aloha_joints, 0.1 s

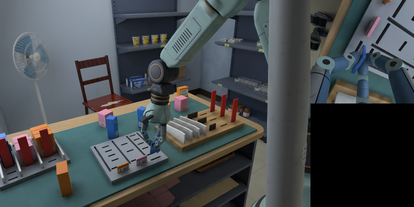R joints -20 9 122 9 36 16, 353 171 944, 2 16 -99, 100 -6 1, 2, tips 0 -12 146, 6 4 145, -5 4 145. Torso joints 246. Base. Camera -195 536 1378, 76 -52 -40, -57 -82 -3
[-0.347, 0.163, 2.134, 0.158, 0.629, 0.274, 0.01, 0.000, -0.012, 0.146, 0.006, 0.004, 0.145, -0.005, 0.004, 0.145, 0.246, 0.000, 0.000, 0.000]

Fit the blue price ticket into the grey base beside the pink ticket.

[-0.345, 0.174, 2.140, 0.171, 0.610, 0.260, 0.03, 0.000, 0.003, 0.138, -0.011, -0.007, 0.133, 0.011, -0.007, 0.133, 0.247, 0.000, 0.000, 0.000]
